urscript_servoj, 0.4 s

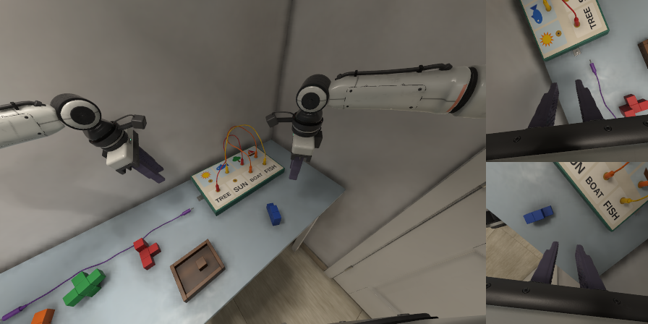R joints 109 41 -112 99 97 -80 -13, 493 -224 180, 7 -8 -99, 92 -38 9, 34. L joints 99 50 -103 93 98 -66 -33, 545 216 172, 19 -24 -95, -96 -27 -12, 34. Torso joints 356. Base. Camera 152 -11 570, 72 -9 -69, -13 -99 0
servoj([1.9002, 0.7137, -1.9622, 1.7227, 1.6923, -1.3919, -0.2228]) # right
rq_move(188) # right
servoj([1.7301, 0.8669, -1.7994, 1.6305, 1.7180, -1.1536, -0.5809]) # left
rq_move(188) # left
set_torso([0.356])
set_base([0.000, 0.000, 0.0000])

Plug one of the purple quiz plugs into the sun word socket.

servoj([1.9471, 0.5895, -1.9920, 1.8183, 1.7363, -1.5973, -0.1617]) # right
servoj([1.8417, 0.9592, -1.8647, 1.7246, 1.6596, -1.3158, -0.6563]) # left
